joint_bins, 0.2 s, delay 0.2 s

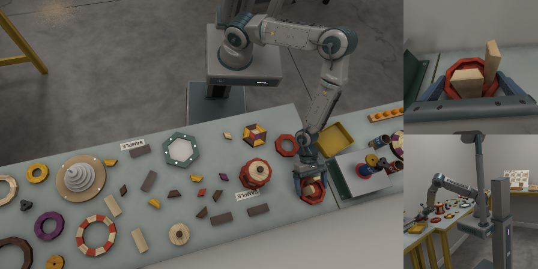R joints -54 55 -31 107 1 -29 -149, 660 296 18, 79 22 -57, 27 -96 0, 105. Torso joints 544. Base. Camera 857 -223 1097, -37 6 -93, 0 100 6

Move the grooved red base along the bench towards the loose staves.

127 123 127 131 126 129 128 213 128 128 128 128
